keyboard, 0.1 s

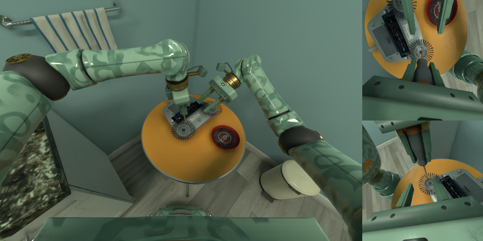R 93 358 359, -73 62 -31, -39 -1 92, 48. L 10 350 334, 16 98 9, 16 7 -99, 32. Base. Head 0 52. Camera 1334, 0 79 61, 100 0 0

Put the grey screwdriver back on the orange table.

R> a8 r7 s7 k1 q1 j2 z3 L> r2 s2 i2 e10 x32
